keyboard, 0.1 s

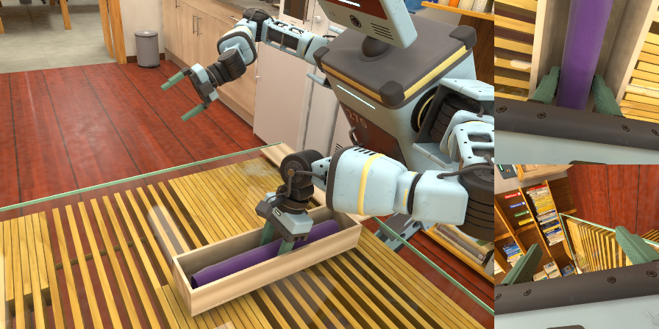R -189 446 1042, -78 47 -42, 41 88 22, 110. L 84 588 584, -22 97 -13, -49 0 87, 50. Base. Camera 617, 3 53 85, 100 -5 0

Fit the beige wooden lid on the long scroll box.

L> r1 z7
